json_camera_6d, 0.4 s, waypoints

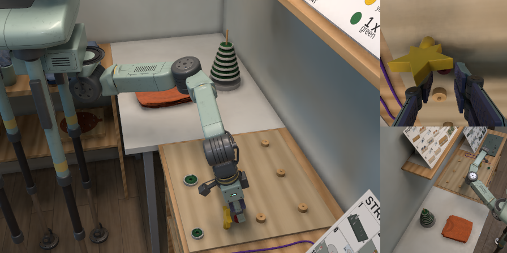R 139 241 1146, 28 75 61, -13 -60 79, 31. Base. Camera 1728, 0 -80 -60
{"arm": {"position": [0.139, 0.241, 1.146], "rotation": [-0.952, 0.299, 0.066, -0.132, -0.596, 0.792], "gripper": 0.031}, "base": [0.000, 0.000, 0.000]}

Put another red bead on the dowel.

{"arm": {"position": [0.140, 0.252, 1.154], "rotation": [-0.952, 0.300, 0.066, -0.132, -0.595, 0.793], "gripper": 0.031}, "base": [0.000, 0.000, 0.000]}
